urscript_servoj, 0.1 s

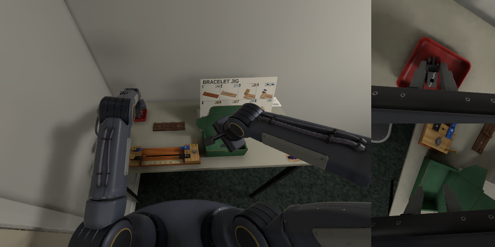R joints -21 -5 3 127 -31 49 102, 354 -158 212, 35 5 -94, 82 46 33, 36. L joints -12 67 -36 55 5 42 -159, 709 273 21, 32 16 -93, 44 -90 0, 24. Torso joints 529. Base. Head -3 50. Camera 50 -4 689, 64 -3 -77, -5 -100 0
servoj([-0.3652, -0.0825, 0.0576, 2.2246, -0.5495, 0.8525, 1.7757]) # right
rq_move(172) # right
servoj([-0.2017, 1.1681, -0.6217, 0.9570, 0.0944, 0.7355, -2.7729]) # left
rq_move(199) # left
set_torso([0.529])
set_base([0.000, 0.000, 0.0000])
set_head([-0.0533, 0.8718])

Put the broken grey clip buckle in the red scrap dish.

rq_move(157) # left
